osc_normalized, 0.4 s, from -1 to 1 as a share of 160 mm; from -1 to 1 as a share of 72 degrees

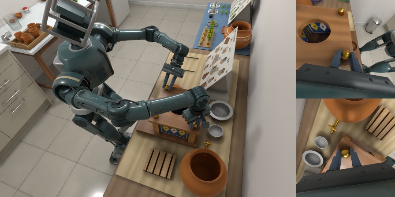R 610 -259 195, 1 0 -100, -84 -55 -1, 27. L 465 -30 193, -32 -64 -70, -89 45 0, 27. Base. Camera 532 -719 955, -16 61 -78, 99 14 -9

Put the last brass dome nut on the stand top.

[-0.004, -0.004, 0.004, 0.003, 0.003, -0.704, 0.99, 0.000, 0.000, 0.000, 0.000, 0.000, 0.000, 1.00, 0.000, 0.000, 0.000]
